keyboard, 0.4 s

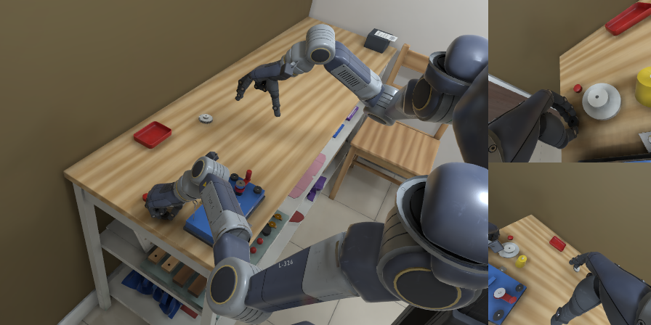R 121 554 860, 0 100 0, -86 0 51, 96, tips 15 -12 123, 23 106 124, 6 106 125, -10 40 66, -21 39 60. L -93 800 653, 0 100 -1, 96 0 -28, 15, tips 15 -32 123, 24 -63 125, 6 -60 124, -10 -43 56, -22 -42 51. Base. Camera 820, 10 66 74, 99 -15 0

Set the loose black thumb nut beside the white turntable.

L> d1 f3 x14
